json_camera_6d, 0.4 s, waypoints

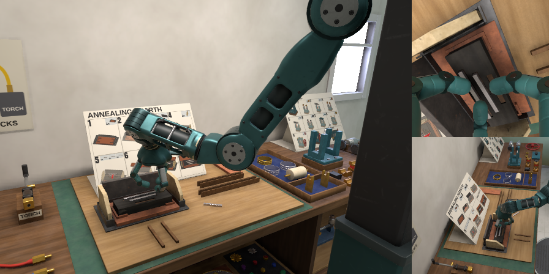R -159 155 925, -8 92 39, -43 32 -84, 26, tips 0 -22 137, 18 11 137, -19 11 137. Base. Camera 1320, 3 -95 -30
{"arm": {"position": [-0.159, 0.155, 0.925], "rotation": [0.901, 0.230, -0.369, -0.428, 0.321, -0.845], "gripper": 0.026, "thumb": [0.000, -0.022, 0.137], "index": [0.018, 0.011, 0.137], "middle": [-0.019, 0.011, 0.137]}, "base": [0.000, 0.000, 0.000]}

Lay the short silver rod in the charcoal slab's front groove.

{"arm": {"position": [-0.058, 0.150, 0.937], "rotation": [0.966, 0.127, -0.225, -0.255, 0.325, -0.911], "gripper": 0.027, "thumb": [0.000, -0.022, 0.137], "index": [0.019, 0.011, 0.137], "middle": [-0.019, 0.011, 0.137]}, "base": [0.000, 0.000, 0.000]}
